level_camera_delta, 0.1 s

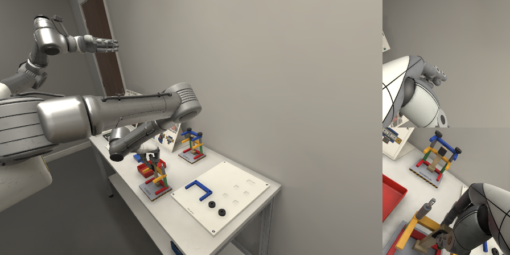R -236 547 788, 4 100 0, 82 -4 58, 3, tips 16 37 134, 18 63 136, 7 48 67, -11 46 60. L -355 -10 953, 99 11 11, 12 -12 -99, 104, tips 9 10 133, 25 -112 135, 7 -113 135, -11 -113 131. Base. Camera 684, -4 42 91, 100 9 0

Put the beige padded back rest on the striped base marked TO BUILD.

R500503500500500500497t504527489i504472487m500500500r500499501 L500500500500500500500
